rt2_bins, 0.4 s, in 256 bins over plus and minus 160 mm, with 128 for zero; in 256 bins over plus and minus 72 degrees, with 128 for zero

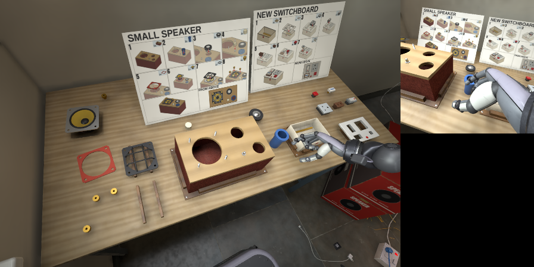R 456 -176 107, 17 63 -76, 97 -26 0, 29, tips 13 11 105, 13 68 106, 5 36 63, -9 34 56. Base. Camera 359 257 630, 43 -29 -85, -42 -90 9

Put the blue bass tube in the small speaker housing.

0 128 128 129 128 128 128 119 128 121 128 128 135 128 128 128 128 128 128 128 128 128 128
